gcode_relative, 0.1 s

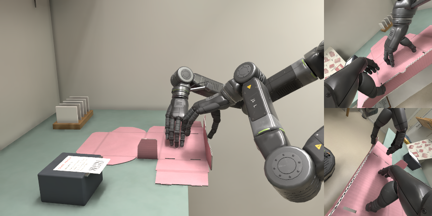R 550 -102 815, 1 2 -100, 1 100 2, 96, tips 18 -9 123, 21 104 125, 4 108 125, -13 107 122, -28 104 102. L 484 6 878, 15 -1 -99, -99 2 -15, 53, tips 15 -16 125, 21 -84 126, 4 -84 125, -12 -84 122, -27 -85 109. Base. Camera 472 853 1200, 15 -95 -28, -99 -15 -1

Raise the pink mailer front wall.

T1 G91 G1 X0.1 Y-0.4 Z-0.1 A0.0 B0.0 C0.0 S85.4
T2 G91 G1 X-14.7 Y12.0 Z2.3 A-1.2 B0.2 C0.6 S59.4
T2 M100 (thumb) -0.1 1.3 -0.1
